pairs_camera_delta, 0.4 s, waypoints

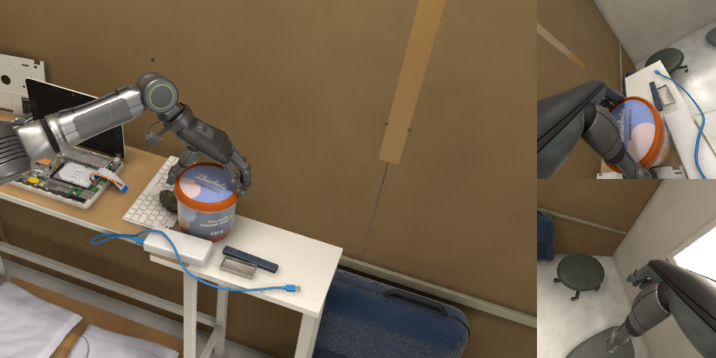R 337 574 662, -9 75 65, 90 -22 38, 114, tips 18 -13 147, 25 124 148, 5 125 149, -15 125 145, -33 123 122. L -131 15 1406, -9 75 65, -99 -12 1, 114, tips 19 27 139, 26 -133 145, 4 -133 146, -15 -128 143, -33 -121 123. Camera 1067, 9 -75 -65

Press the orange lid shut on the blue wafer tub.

R: position x=+0 y=+0 z=+0 | L: position x=-1 y=+1 z=+1 rotation rx=+0.0 ry=-0.2 rz=+0.2 thumb thumb_x=-1 thumb_y=+6 thumb_z=-4 index index_x=-1 index_y=-10 index_z=-8 middle middle_x=+0 middle_y=-9 middle_z=-8 ring ring_x=+0 ring_y=-13 ring_z=-9 little little_x=+0 little_y=-13 little_z=-9
